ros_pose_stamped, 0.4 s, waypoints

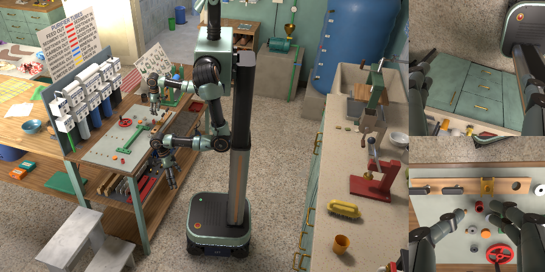R 438 -240 114, 1 -1 -100, 22 98 -1, 35, tips 0 -27 145, 12 25 147, -12 25 147. L 223 314 76, -36 17 -92, -5 -99 -16, 126, tips 0 75 145, 12 -74 147, -12 -74 147. Base. Camera -32 1479 1293, 7 -78 -62, -100 -8 -1
right_pose: {position: {x: 0.4379, y: -0.2397, z: 0.1143}, orientation: {x: 0.109, y: 0.994, z: -0.005, w: 0.008}}
right_gripper: {position: 0.0347}
right_thumb: {thumb_x: 0.0000, thumb_y: -0.0266, thumb_z: 0.1453}
right_index: {index_x: 0.0115, index_y: 0.0255, index_z: 0.1469}
right_middle: {middle_x: -0.0115, middle_y: 0.0249, middle_z: 0.1468}
left_pose: {position: {x: 0.2229, y: 0.3141, z: 0.0765}, orientation: {x: -0.979, y: 0.011, z: 0.186, w: 0.083}}
left_gripper: {position: 0.1261}
left_thumb: {thumb_x: 0.0000, thumb_y: 0.0751, thumb_z: 0.1454}
left_index: {index_x: 0.0115, index_y: -0.0741, index_z: 0.1465}
left_middle: {middle_x: -0.0115, middle_y: -0.0741, middle_z: 0.1465}
base: {forward: 0.0000, left: 0.0000, turn_left: 0.000}

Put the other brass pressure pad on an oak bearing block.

right_pose: {position: {x: 0.4250, y: -0.2132, z: 0.0870}, orientation: {x: 0.131, y: 0.991, z: -0.001, w: 0.001}}
right_gripper: {position: 0.0348}
right_middle: {middle_x: -0.0115, middle_y: 0.0248, middle_z: 0.1469}
left_pose: {position: {x: 0.2230, y: 0.3139, z: 0.0765}, orientation: {x: -0.979, y: 0.011, z: 0.186, w: 0.083}}
base: {forward: 0.0000, left: 0.0001, turn_left: 0.000}
